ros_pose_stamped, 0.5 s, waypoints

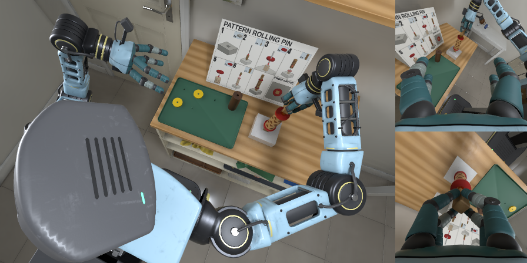R 528 -331 280, 0 2 -100, -62 78 1, 1, tips 18 -9 132, 19 8 132, -19 9 131, -19 -10 131. L 373 85 429, 30 -84 -44, -80 -47 36, 112, tips 19 66 131, 19 -66 131, -19 -66 131, -19 66 131. Base. Camera 98 -128 894, 31 9 -95, 41 -91 4
right_pose: {position: {x: 0.5277, y: -0.3306, z: 0.2800}, orientation: {x: -0.331, y: 0.944, z: 0.008, w: 0.001}}
right_gripper: {position: 0.0007}
right_thumb: {thumb_x: 0.0183, thumb_y: -0.0089, thumb_z: 0.1315}
right_index: {index_x: 0.0186, index_y: 0.0079, index_z: 0.1315}
right_middle: {middle_x: -0.0186, middle_y: 0.0091, middle_z: 0.1311}
right_ring: {ring_x: -0.0186, ring_y: -0.0098, ring_z: 0.1312}
left_pose: {position: {x: 0.3731, y: 0.0849, z: 0.4290}, orientation: {x: 0.780, y: -0.338, z: 0.360, w: 0.385}}
left_gripper: {position: 0.1117}
left_thumb: {thumb_x: 0.0186, thumb_y: 0.0661, thumb_z: 0.1310}
left_index: {index_x: 0.0186, index_y: -0.0662, index_z: 0.1310}
left_middle: {middle_x: -0.0186, middle_y: -0.0662, middle_z: 0.1310}
left_ring: {ring_x: -0.0186, ring_y: 0.0661, ring_z: 0.1310}
base: {forward: 0.0000, left: 0.0000, turn_left: 0.000}

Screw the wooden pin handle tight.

right_pose: {position: {x: 0.5281, y: -0.3311, z: 0.2802}, orientation: {x: 0.012, y: 1.000, z: 0.011, w: -0.001}}
right_gripper: {position: 0.0000}
right_thumb: {thumb_x: 0.0184, thumb_y: 0.0159, thumb_z: 0.1167}
right_index: {index_x: 0.0186, index_y: -0.0274, index_z: 0.1065}
right_middle: {middle_x: -0.0186, middle_y: -0.0256, middle_z: 0.1067}
right_ring: {ring_x: -0.0186, ring_y: 0.0248, ring_z: 0.1085}
left_pose: {position: {x: 0.3730, y: 0.0851, z: 0.4290}, orientation: {x: 0.780, y: -0.338, z: 0.360, w: 0.385}}
base: {forward: 0.0004, left: -0.0006, turn_left: -0.001}
